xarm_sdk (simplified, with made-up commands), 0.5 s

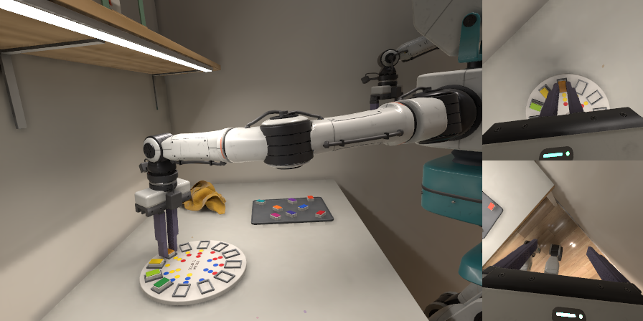R 407 -170 997, 0 0 -100, 0 -100 0, 128. L 422 696 811, 10 4 -99, 37 -93 0, 19. Camera -257 863 1165, 84 -49 -21, -52 -85 -8
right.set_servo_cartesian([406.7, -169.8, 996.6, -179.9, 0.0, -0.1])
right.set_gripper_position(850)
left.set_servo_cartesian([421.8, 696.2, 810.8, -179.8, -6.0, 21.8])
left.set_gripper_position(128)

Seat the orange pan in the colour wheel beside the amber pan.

right.set_servo_cartesian([406.9, -169.5, 996.8, -179.9, 0.0, -0.2])
left.set_servo_cartesian([421.8, 696.3, 821.8, -179.8, -5.9, 21.8])
left.set_gripper_position(228)
